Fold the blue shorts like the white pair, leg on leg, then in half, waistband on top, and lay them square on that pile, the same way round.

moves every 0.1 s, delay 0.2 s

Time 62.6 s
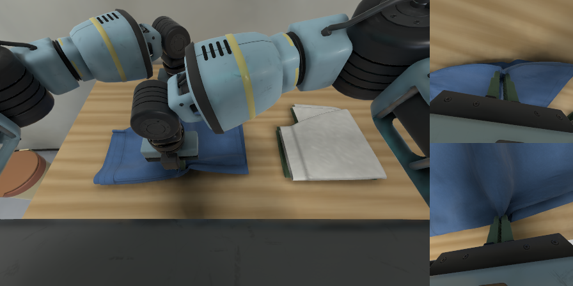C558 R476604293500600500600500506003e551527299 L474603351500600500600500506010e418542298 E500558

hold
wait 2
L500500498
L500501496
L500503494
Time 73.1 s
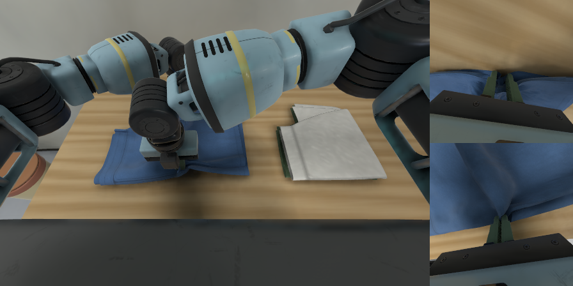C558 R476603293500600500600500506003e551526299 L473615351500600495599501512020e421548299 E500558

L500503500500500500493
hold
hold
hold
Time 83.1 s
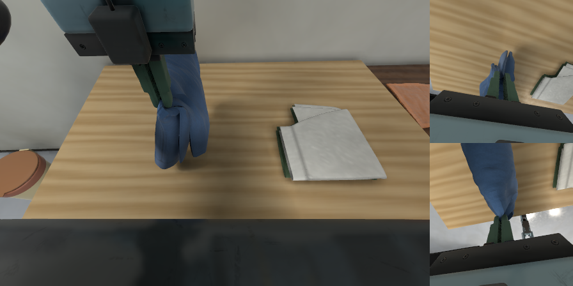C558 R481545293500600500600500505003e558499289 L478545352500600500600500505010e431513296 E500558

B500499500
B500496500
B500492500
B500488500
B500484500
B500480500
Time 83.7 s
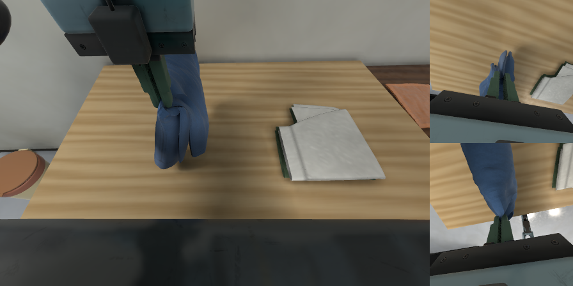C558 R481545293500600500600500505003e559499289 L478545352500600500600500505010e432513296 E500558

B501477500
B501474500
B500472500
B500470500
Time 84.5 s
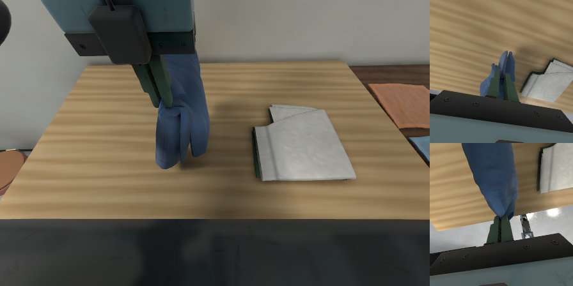C558 R481545293500600500600500505003e558499290 L478545352500600500600500505010e431513296 E500558

B501462499
B501463500
B501463500
B500463500
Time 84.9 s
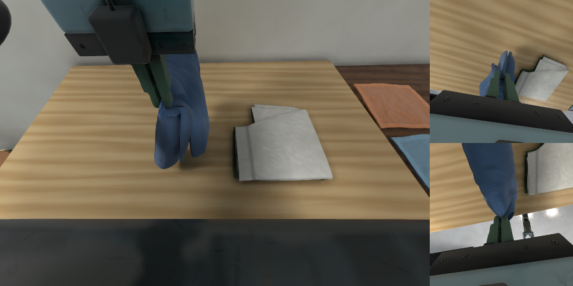C558 R481545293500600500600500505003e558499290 L478545352500600500600500505010e431513296 E500558

B500463500
B500465500
B501467500
B501469500
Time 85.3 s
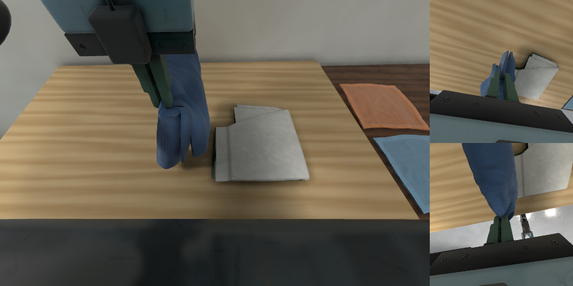C558 R481545293500600500600500505003e558499290 L478545352500600500600500505010e431513296 E500558

B501472500
B500475500
B500478500
B500480500
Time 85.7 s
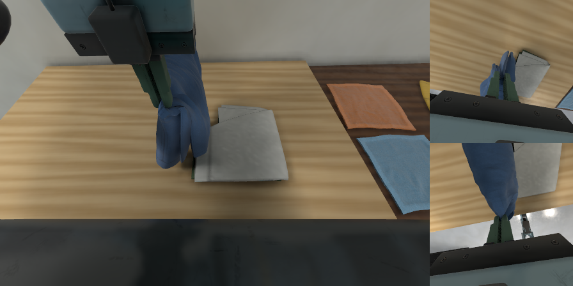C558 R481545293500600500600500505003e557499289 L478545352500600500600500505010e431513296 E500558

B500484500
B500488500
B500492500
B500495500
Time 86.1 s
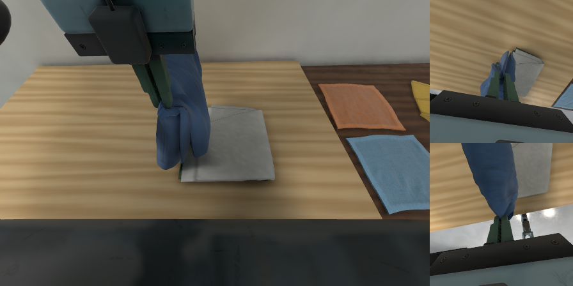C558 R481545293500600500600500505003e557499289 L478545352500600500600500505010e431513296 E500558

hold
hold
hold
hold
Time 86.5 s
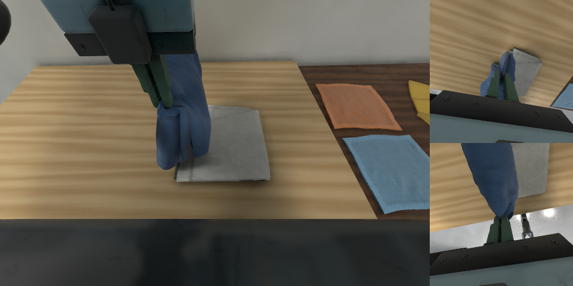C558 R481545293500600500600500505003e557499290 L478545352500600500600500505010e431513296 E500558

hold
hold
hold
hold
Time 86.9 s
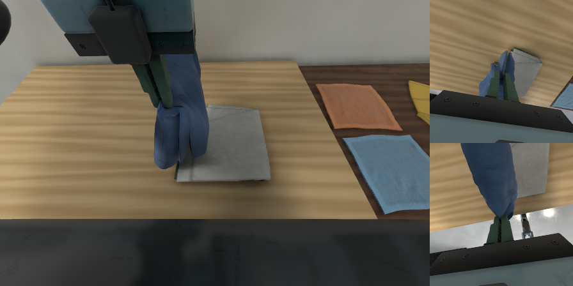C558 R481545293500600500600500505003e558499289 L478545352500600500600500505010e431513296 E500558

hold
hold
hold
hold
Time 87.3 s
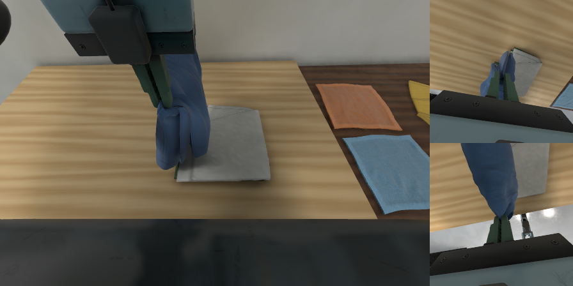C558 R481545293500600500600500505003e558499289 L478545352500600500600500505010e431513296 E500558

hold
hold
hold
R502502497500502500500 L505502497500502501500
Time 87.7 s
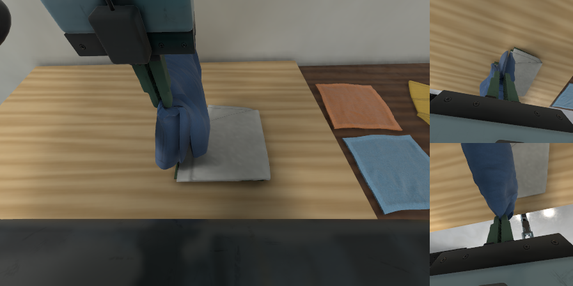C558 R481545293500600500600500505003e558499289 L478545352500600500600500505010e431513296 E500558

R504504494500504501500 L510504494500504501500
R506505495 L511506496500503501500
R507506498500501501500 L509506499500501501500
R507508500499500502500 L508508500500500502500
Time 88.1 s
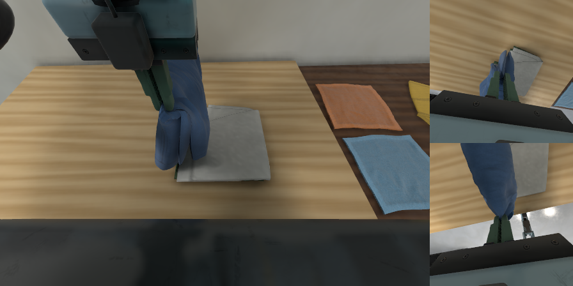C558 R481546292499600500600501502003e559499290 L481546351499600500600501502010e432513296 E500558

R507509500 L508509500
R508509501500500501500 L507509500500500501500
R507510500500500501500 L506510500500500501500
R505511500500500501500 L505512500
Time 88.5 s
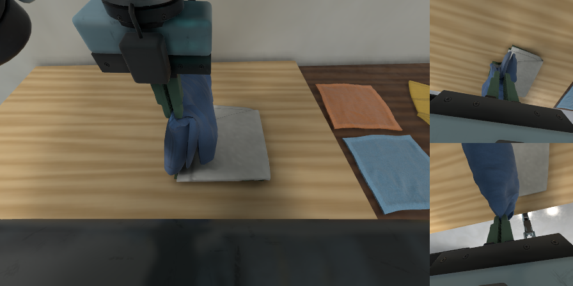C558 R485550292497600500600503501003e563501291 L484550350497600500600503501010e435515296 E500558

R505512500500500501500 L505512500500500501500
R505512500500500501500 L505512500
R505512500 L505512500500500501500
R505512500500500501500 L505511500
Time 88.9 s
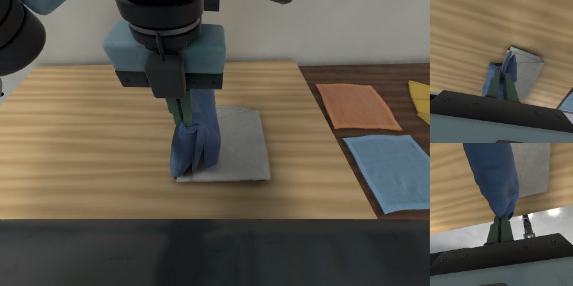C558 R487555292496600500600504501003e567503292 L487555350496600500600504501010e437517297 E500558

R504511500 L504510500501500501500
R504510500500500501500 L504510500
R504509500 L504509500500500501500
R504507500500500501500e506501500 L504508500
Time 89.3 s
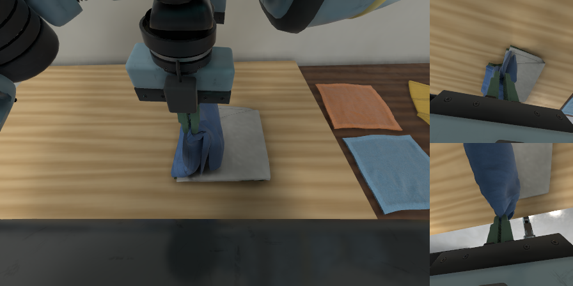C558 R489559292494600500600506501003e570506293 L489559350495600500600505501010e438520298 E500558

R503506500 L503507500
hold
R500501500
hold
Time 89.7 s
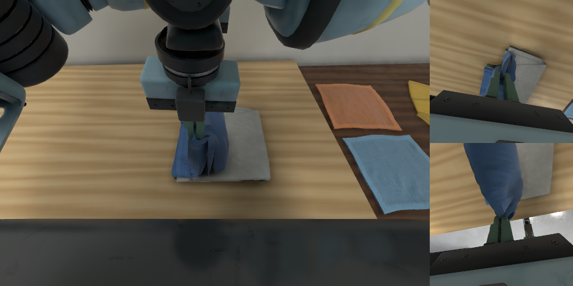C558 R491564292493600500600507501003e572508294 L490564351493600500600507501010e439522298 E500558

hold
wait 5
R499497499 L499497499
R499494498 L499494498
R498492498 L498492498
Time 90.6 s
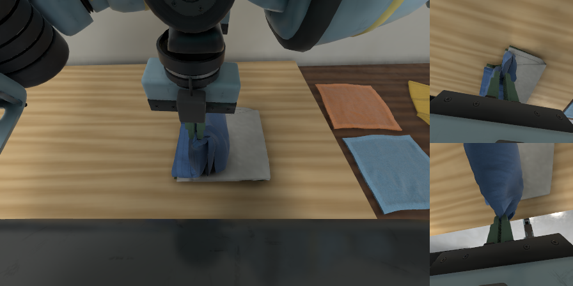C558 R491564292493600500600507501003e572508294 L490564350493600500600507501010e439522298 E500558

R497492499 L497492499e498492498
R496491500 L496492500
R496491500 L496491500
R495490500 L496490500
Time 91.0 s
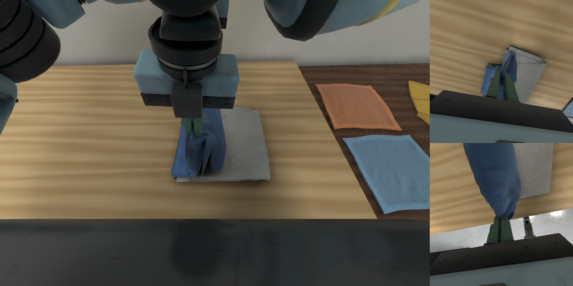C558 R490560291493600500600507501003e571506293 L489560350493600500600507501010e438520298 E500558

R495490500 L495489500
R494490500 L494489500
R493490499 L493490500
R493489499 L493490500
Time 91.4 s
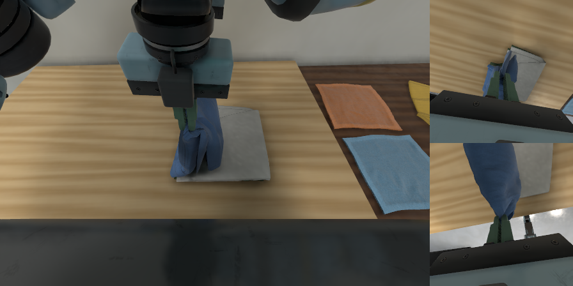C558 R488556291493600500600507501003e569505293 L487556350493600500600507501010e437518297 E500558

R493489500 L493489500
R492489500 L492489500
R490489499 L490489500
R489489499 L489490500
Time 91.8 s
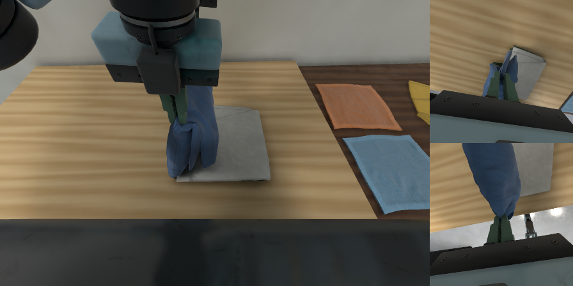C558 R485551291493600500600507501003e566503292 L484551350493600500600507501010e436516297 E500558

R489492500 L489492500
R488497500500500501500e490495497 L489496499500500501500
R488501500e491497498 L488501500
R491506500500500501500 L490506500500500501500
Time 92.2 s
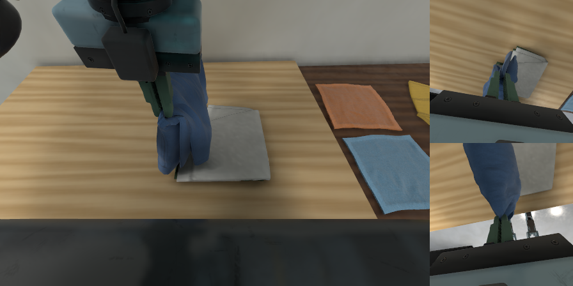C558 R480548291493600500600507501003e561501291 L480548350493600500600507501010e433514296 E500558

R494510500500500502500 L493510500500500502500
R498512500500500502500 L498512500
R502511500 L503512500
R504511500500500501500 L505512500500500501500
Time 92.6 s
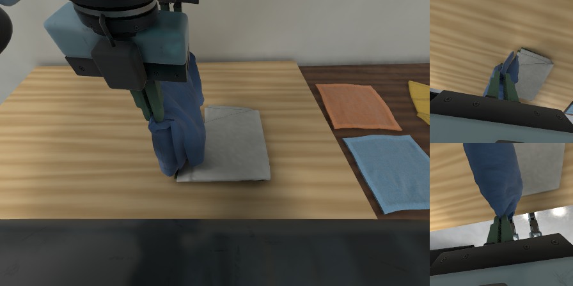C558 R476551291491600500600509502003e558501291 L476551350491600500600509501010e429515296 E500558

R505512500 L505512500e503502501
R505512500500501501500 L505511500500500501500
R504510500 L504509500
R505509500500500501500 L504509500500500501500
